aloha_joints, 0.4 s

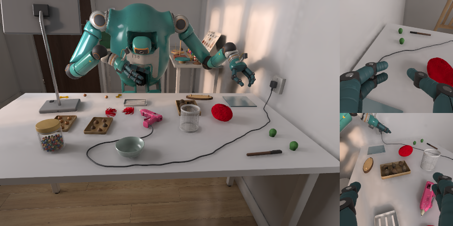R joints 29 34 -15 128 68 -62 66, 417 -29 170, 31 85 -42, 94 -34 0, 126, tips 0 -75 146, 12 74 147, -12 74 147. L joints 17 41 21 114 -146 67 -79, 539 470 150, 81 9 -58, 11 -99 0, 33, tips 0 28 144, 12 -23 145, -12 -23 145. Torso joints 442. Base. Camera 1426 -124 452, -88 21 -43, 21 98 3
[0.300, 0.711, 0.373, 1.995, -2.544, 1.171, -1.379, 0.26, 0.000, 0.028, 0.144, 0.012, -0.023, 0.145, -0.012, -0.023, 0.145, 0.503, 0.597, -0.255, 2.239, 1.188, -1.079, 1.147, 1.00, 0.000, -0.075, 0.146, 0.012, 0.074, 0.147, -0.012, 0.074, 0.147, 0.442, 0.000, 0.000, 0.000]

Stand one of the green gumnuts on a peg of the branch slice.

[0.300, 0.713, 0.374, 1.987, -2.538, 1.164, -1.386, 0.34, 0.000, 0.030, 0.145, 0.012, -0.030, 0.146, -0.012, -0.030, 0.146, 0.509, 0.594, -0.259, 2.235, 1.185, -1.081, 1.149, 1.00, 0.000, -0.075, 0.146, 0.012, 0.074, 0.147, -0.012, 0.074, 0.147, 0.442, 0.006, 0.013, -0.023]
